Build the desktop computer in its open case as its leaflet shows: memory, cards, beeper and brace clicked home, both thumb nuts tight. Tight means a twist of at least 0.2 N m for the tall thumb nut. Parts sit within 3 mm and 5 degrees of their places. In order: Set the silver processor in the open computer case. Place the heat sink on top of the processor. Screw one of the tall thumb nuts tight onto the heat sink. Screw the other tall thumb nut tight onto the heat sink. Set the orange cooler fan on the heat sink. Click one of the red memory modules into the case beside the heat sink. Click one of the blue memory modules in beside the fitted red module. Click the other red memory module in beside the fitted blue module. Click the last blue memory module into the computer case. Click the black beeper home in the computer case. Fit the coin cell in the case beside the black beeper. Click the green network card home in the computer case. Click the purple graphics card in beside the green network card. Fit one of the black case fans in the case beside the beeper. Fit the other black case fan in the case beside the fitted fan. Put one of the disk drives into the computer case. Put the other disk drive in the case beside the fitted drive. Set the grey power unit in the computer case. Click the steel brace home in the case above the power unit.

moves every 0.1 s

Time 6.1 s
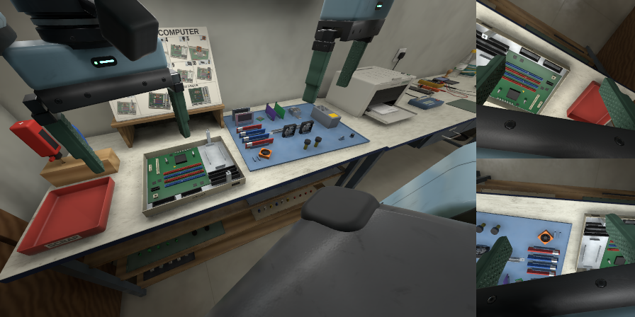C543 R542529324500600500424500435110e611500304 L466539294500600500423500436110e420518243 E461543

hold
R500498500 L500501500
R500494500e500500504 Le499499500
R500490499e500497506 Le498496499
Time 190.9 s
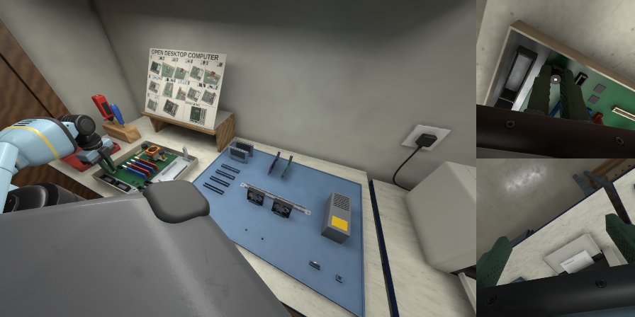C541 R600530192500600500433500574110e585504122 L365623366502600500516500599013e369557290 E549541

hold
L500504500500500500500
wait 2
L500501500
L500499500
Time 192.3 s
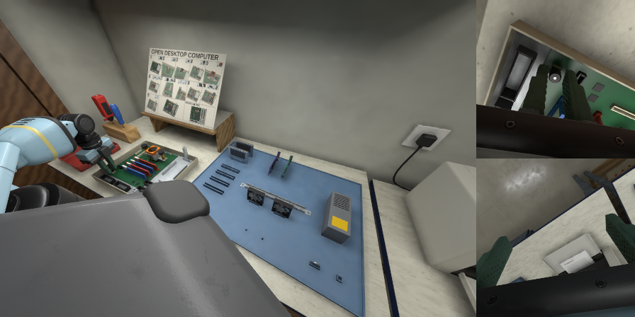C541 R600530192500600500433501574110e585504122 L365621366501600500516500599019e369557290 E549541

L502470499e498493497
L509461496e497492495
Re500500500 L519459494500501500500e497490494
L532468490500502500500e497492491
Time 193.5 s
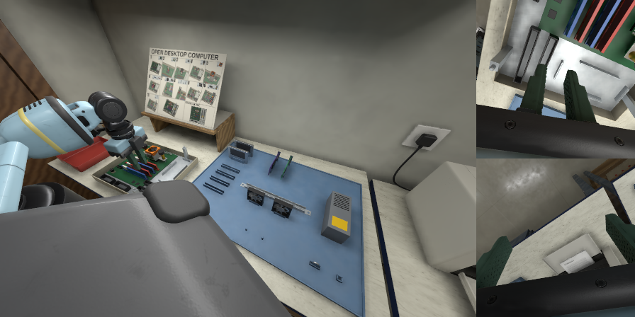C541 R600530192501600500433501574110e585504122 L415600351501600501524499597022e368553288 E549541

L551501483500503500500e506498521
L551501483499502500500e509499526
L551500484500502499500e512497530
L551500484500503499500e515496533
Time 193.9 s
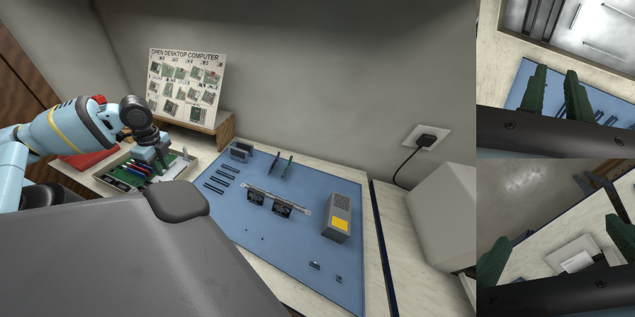C541 R600530192500600500433501574110e585504122 L435600344501600501528499596022e372552299 E549541

L550500483499503500500e519495537
L550500482499503500500e523494540
L550500481500503499500e528493540
L550501480500502499500e533492542
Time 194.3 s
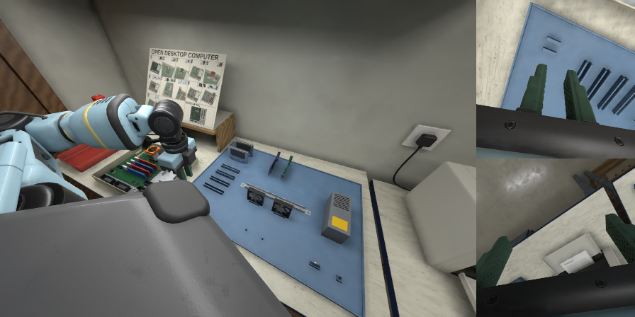C541 R600530192500600500433501574110e585504122 L460600335501600501532499595022e383549317 E549541

L548500479500502500500
L549500478500503500500
L548500478500503499500
L548500476499503499500
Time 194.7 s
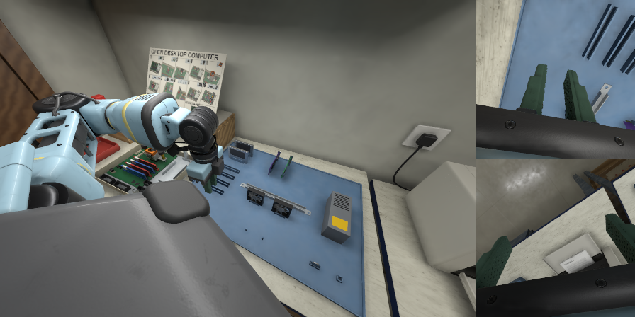C541 R600530192501600500433501574110e585504122 L481600326501600501536499593022e402545335 E549541

L547500475499502500500e558489531
L546500475500502500500e561488525
L546499474500503499500e564491518
L546500473499503500500e563495514
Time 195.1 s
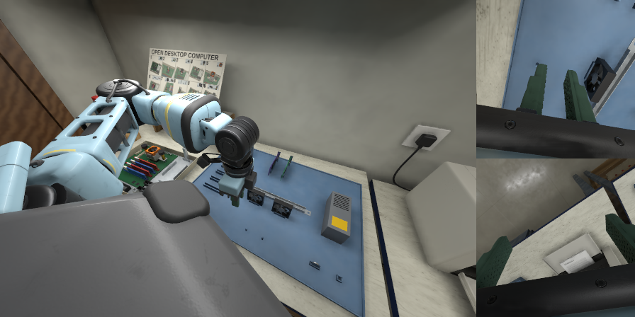C541 R600530192501600500433501574110e585504122 L502601315500600500540500592022e429541347 E549541

L546500473500502500500e565496508
L545500473500502499500e563495501
L545500472500503499500e560496497
L543501471500503500500e559498492
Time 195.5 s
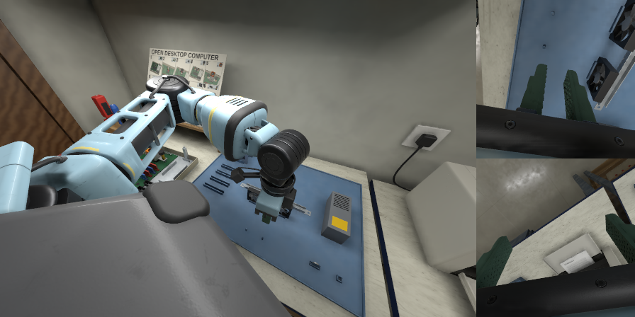C541 R600530192500600500433501574110e585504122 L523601302500600501543500590022e458539348 E549541

L544500470499503500500e558498487
L544501470499503499500e553498484
L543505470
L542511471500502499500
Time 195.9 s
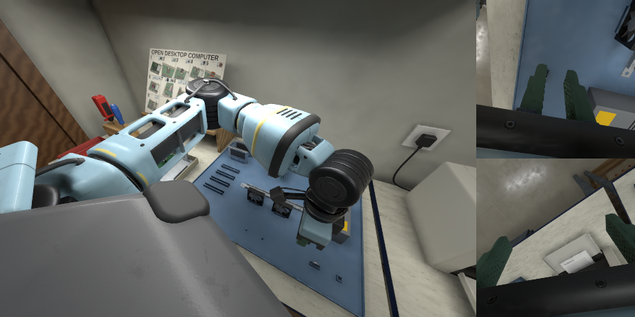C541 R600531192501600500433501574110e585504122 L542602289500600500546500589022e483539342 E549541

L538519474500502500500
L526524482500502500500
L514526490
L505517497
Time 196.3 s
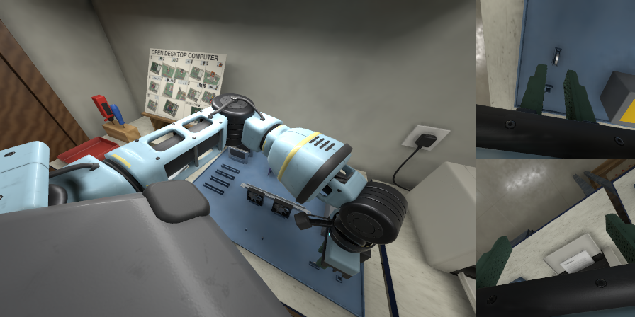C541 R600531192500600500433501574110e585504122 L552612282499600500548500588022e496545334 E549541

hold
hold
L500500500
L500503500
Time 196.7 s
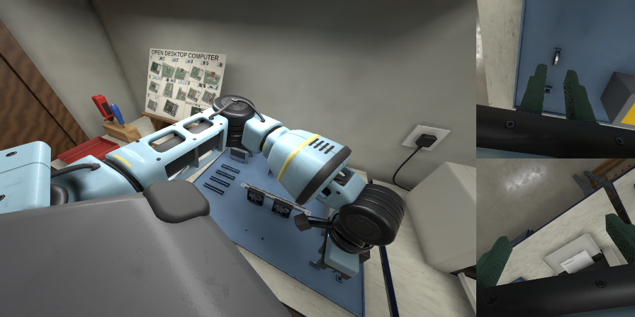C541 R600531192500600500433500574110e585504122 L552613283500600500548500588022e497546334 E549541

L500514500500501500500e501506499
L500526500e501512499
L500527500500501499500e501513499
L500521500
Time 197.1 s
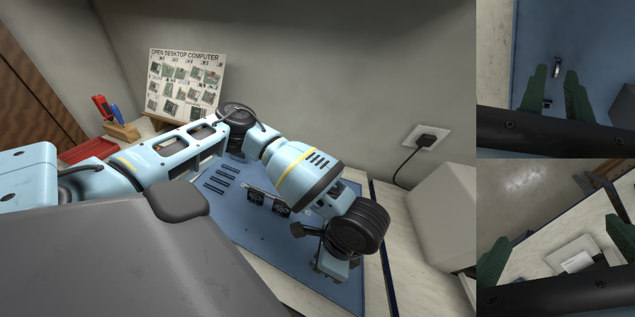C541 R600530192500600500433500574110e585504122 L552622282500600500549500587022e497550334 E549541

L500511500
hold
hold
L500500500500500500478
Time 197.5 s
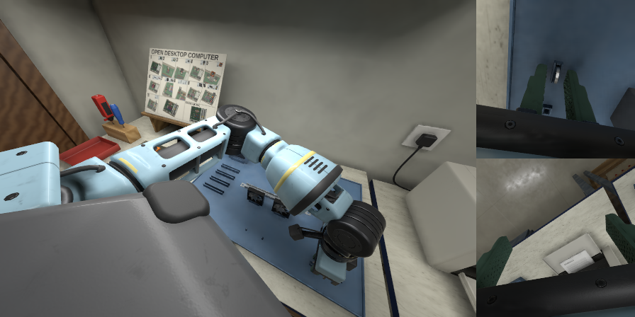C541 R600530192500600500433500574110e585504122 L552624282501600500550499587022e497552333 E549541

hold
hold
hold
L500498500
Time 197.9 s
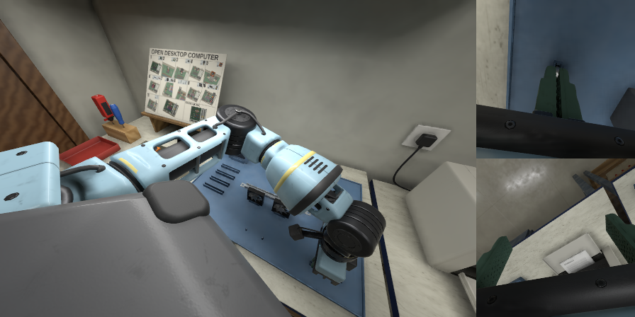C541 R600530192500600500433501574110e585504122 L552624282501600500550499587002e497552333 E549541

L500491500
L500484500
L500478500
L500477500
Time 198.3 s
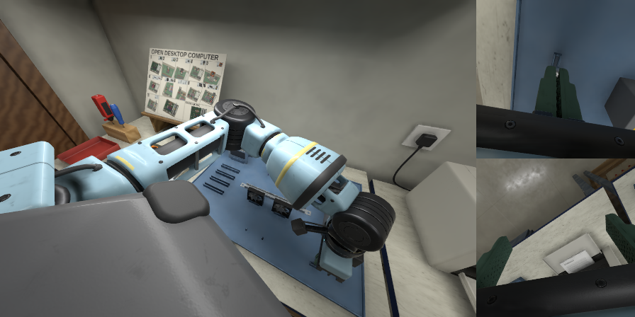C541 R600530192500600500433500574110e585504122 L552617282501600500550499587002e497549334 E549541

L500485500
hold
L500500500
hold
L499498500
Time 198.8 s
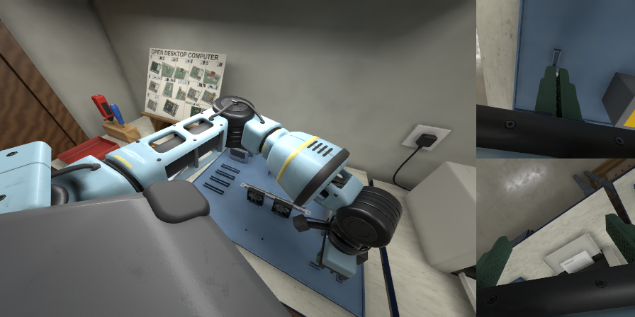C541 R600530192500600500433500574110e585504122 L552614282501600500550500587002e496547334 E549541

L496485502
L492471506e489481507
L480468514e478478513
L468471521e465481519
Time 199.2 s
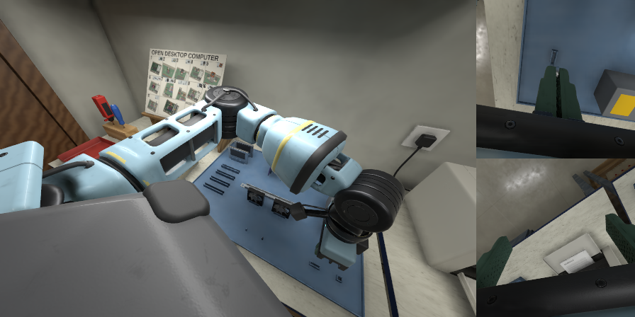C541 R600531192500600500433500574110e585504122 L548605286501600500550499587002e491541338 E549541

L460481525500499501500
L457489528
L455496529
L455499529
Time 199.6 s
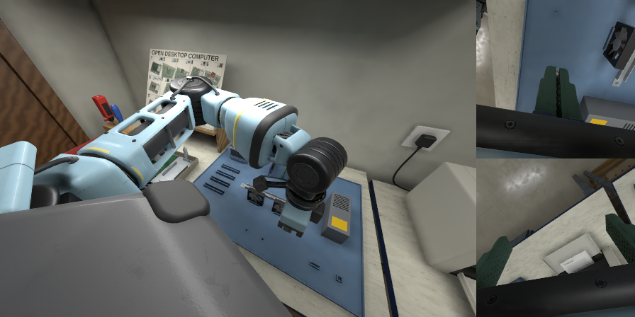C541 R601531192500600500433500574110e586504122 L532599296501600500549500587002e470538346 E549541

L455500528500499501500
L455500528e441501506
L455500528e438500501
L455500528500499500500
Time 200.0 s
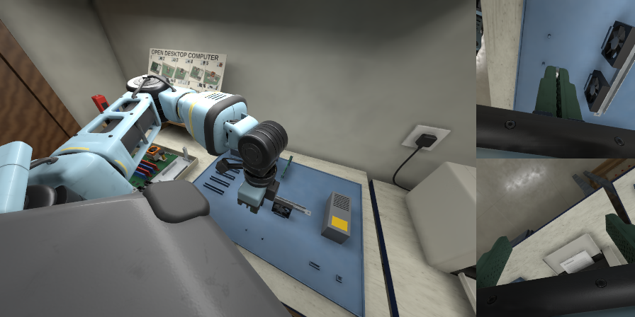C541 R600531192500600500433500574110e585504122 L509599309500600500548500588002e443539349 E549541

L455500528
L455501527
L455500528500499501500
L455500527
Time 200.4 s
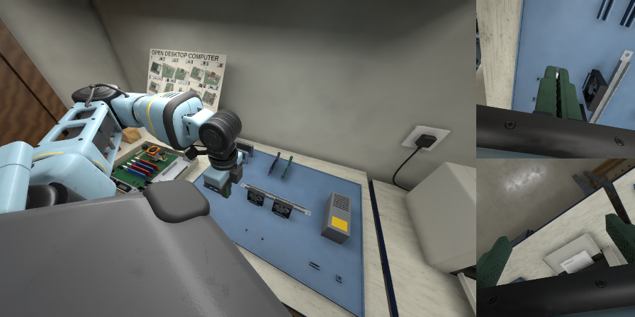C541 R601531192500600500433500574110e586504122 L492599320501600499547500588002e414543342 E549541

L454500527
L454500526501499501500
L454500525e455510463
L454500525e460512461
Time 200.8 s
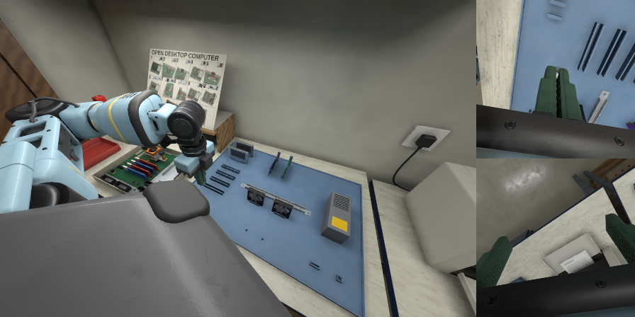C541 R600531192500600500433500574110e585504122 L468599333500600500546500589002e391546327 E549541

L453499524500499500500e465511461
L453499522e471509462
L453500522e475508464
L452501522e480507467
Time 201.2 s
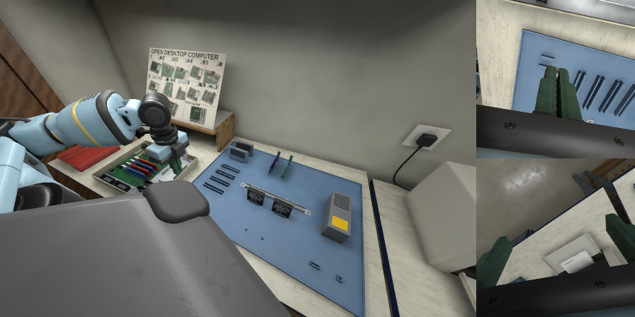C541 R600530192500600500433500574110e585504122 L447598343501600499545500589002e378551310 E549541

L452500520500499501500e483504470
L451500520e486505472
L451500520501499501500e489503476
L452500520e492502480
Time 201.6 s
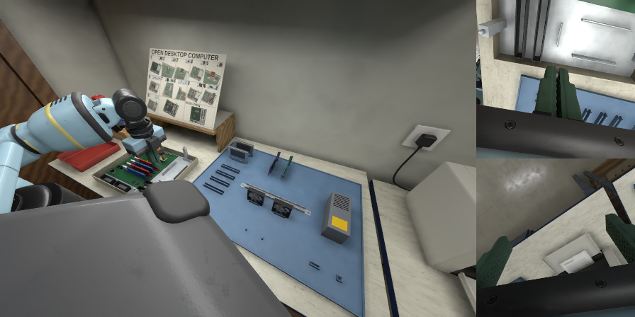C541 R600530192500600500433500574110e585504122 L428599350500600499544501590002e371553297 E549541

L451500520e494501484
L451499520500499500500e495500489
L452500520e497499492
L451500520e498500496
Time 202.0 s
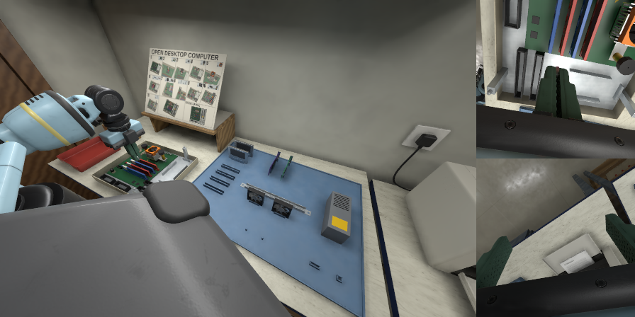C541 R600530192500600500433500574110e585504122 L406598359500600499543501590002e369553292 E549541

L451500519501499501500e500499500
L451502519e500499502
L452508520
L455515519
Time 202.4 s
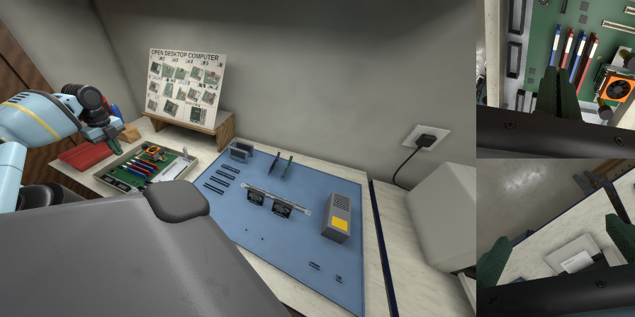C541 R600530192500600500433500574110e585504122 L381600368500600500542500591002e370553293 E549541

L463526516500499501500
L472535512
Re500500501 L485536507e503510506
L495530503501500500500e502510502
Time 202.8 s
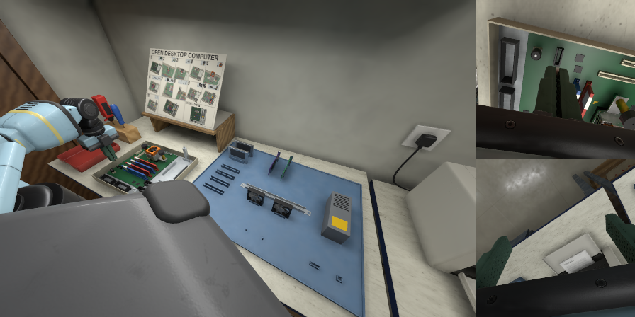C541 R600530192500600500433500574110e585504122 L368614372500600499541501591002e371554296 E549541

L500517502e501505500
L501505501e501503502
Le500500500
hold
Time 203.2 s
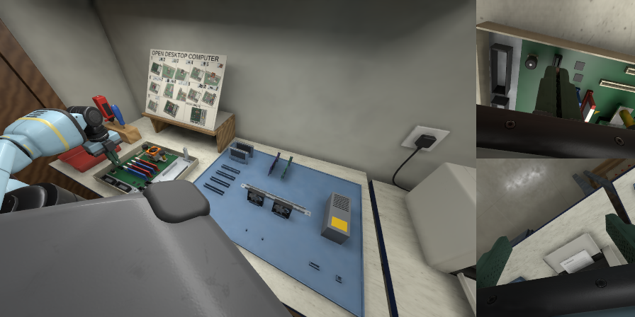C541 R601531192501600500433500574110e585505122 L368619373500600500541500591002e372556297 E549541

hold
L501504501
L500510501500500499500
L500508502
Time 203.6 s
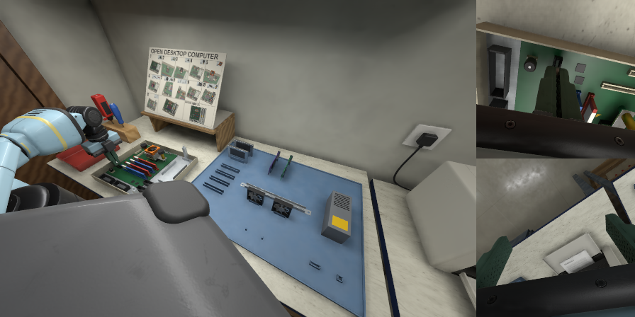C541 R600529192501600500433501574110e585504122 L368619373500600500541500591002e371555297 E549541

L500506501
L500505500
L500504499
L500504500
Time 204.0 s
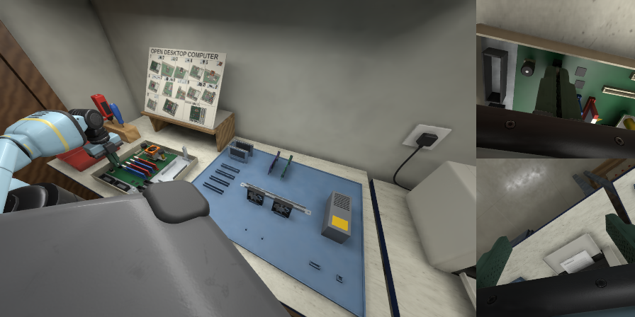C541 R600529192500600500433500574110e585504122 L368621373500600500541500591002e372556297 E549541

L500503500
hold
L500500500
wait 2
L500500500500500500515
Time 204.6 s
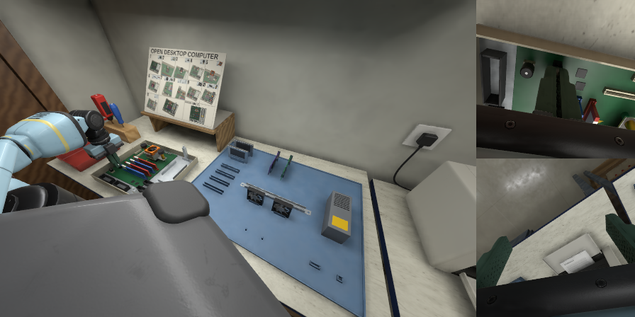C541 R600529192500600500433500574110e585504122 L368622373500600500541500591002e372556297 E549541

L500500500500500500507
hold
hold
L500491500
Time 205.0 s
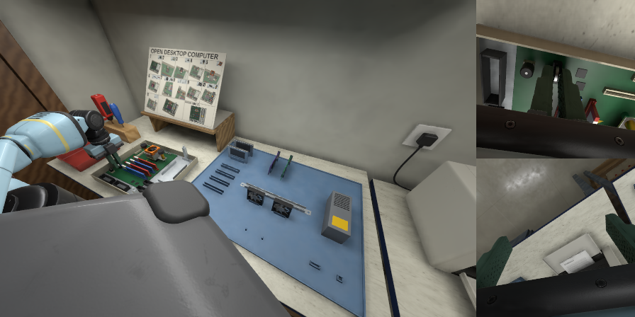C541 R600529192500600500433500574110e585504122 L368622373500600500541500591008e372556297 E549541

L500473500
L507461500500498500500e498492496
L518458499500496500500e498492499
L531464499500493500500e500495502
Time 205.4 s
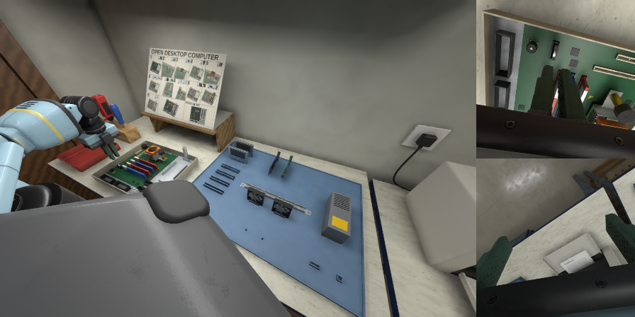C541 R600530192501600500433501574110e585504122 L372608373501600500539499592008e371553296 E549541

L543476498499490500500
L551486498499488500516
L554494497499487500500
L554497498500487500500
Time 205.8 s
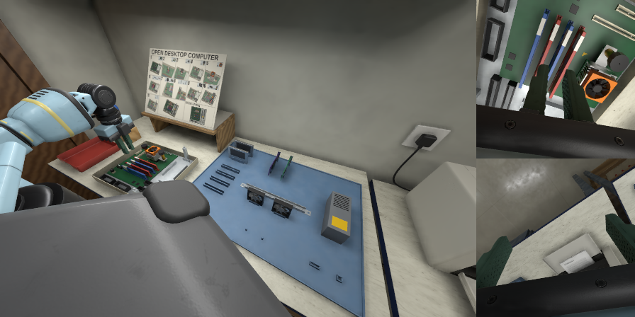C541 R600530192500600500433500574110e585504122 L390601373500600500524500597018e372552299 E549541

L554499498500487500500e508501516
L555500497500487500500e510502519
L554500498500487499500e512499522
L554500498500487499500e514496524
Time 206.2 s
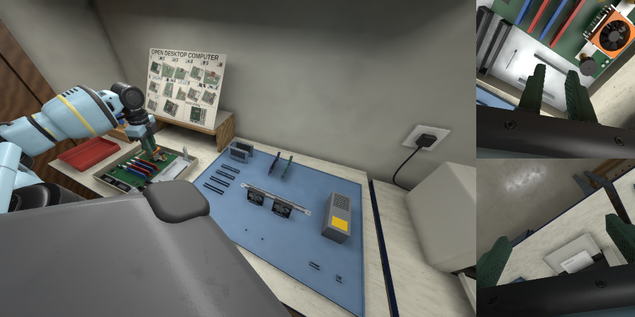C541 R600530192501600500433501574110e585504122 L417600372500600500502500600024e376552307 E549541

L555500497500487499500e516495526
L555500497500487500500e520495528
L554501497499487500500
L555500498500487499500
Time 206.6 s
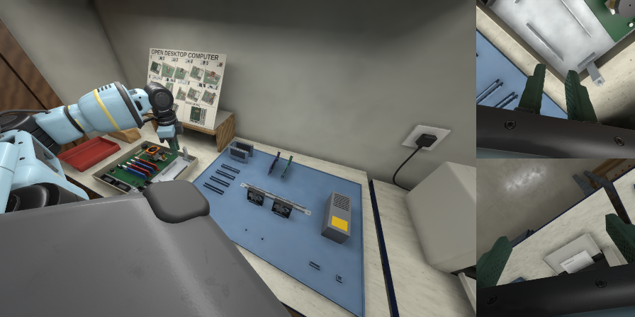C541 R600530192501600500433501574110e585504122 L441600371500600500483500598024e385549319 E549541

L554501497500487499500
L554500497500487500500
L554500498500487500500
L555500498500487499500
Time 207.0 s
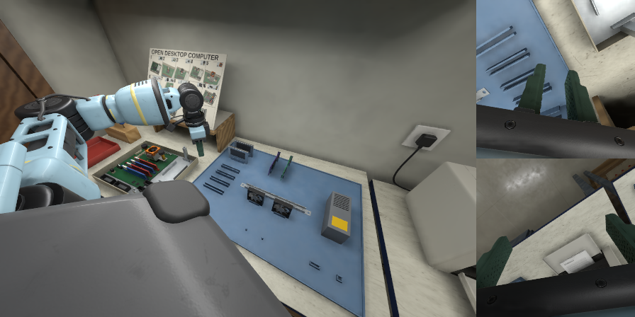C541 R600530192500600500433501574110e585504122 L465600370499600500463500593024e398545333 E549541

L554500497500487499500
L554500497500487500500
L555500498500487500500e546490522
L555500498500487500500
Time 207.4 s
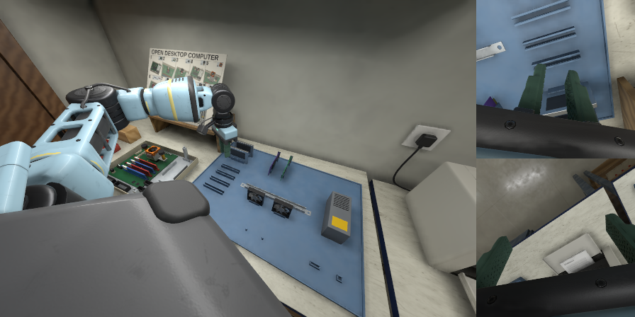C541 R600530192501600500433501574110e585504122 L490600369499600500446500584024e418542343 E549541

L554499498500487499500
L553500497500487499500
L554500497500487500500
L555501497500488500500
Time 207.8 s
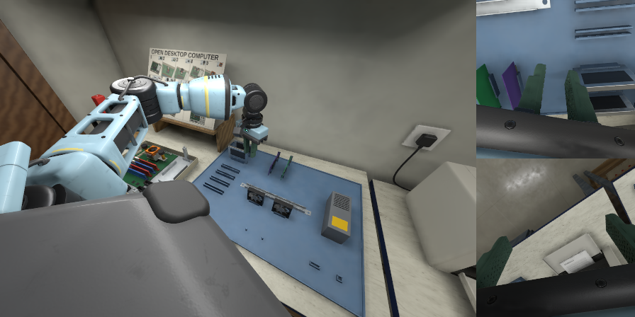C541 R600530192501600500433501574110e585504122 L514600368499600499430500571024e440540349 E549541

L555501498500488499500
L554502498501487499500e553498497
L554502497501487500500e555498493
L548505497500489500500e549501490
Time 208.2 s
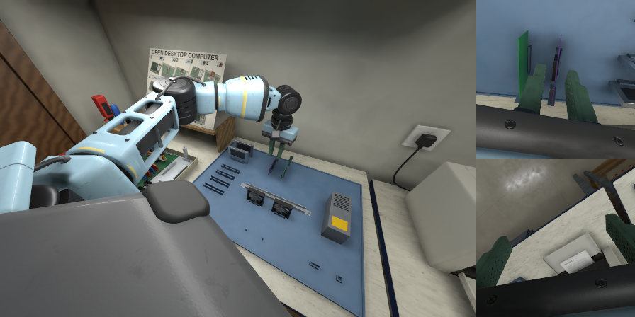C541 R600530192501600500433501574110e585504122 L538601367500600500417500556024e464539348 E549541

L538509498500491500500
L524507500501494499500
L509505500
hold
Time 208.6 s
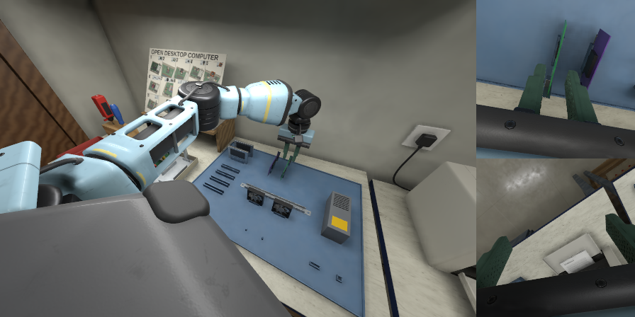C541 R600530192500600500433501574110e585504122 L549604367500600500412500548024e476541344 E549541

hold
hold
L499513501
L497525502500501500500
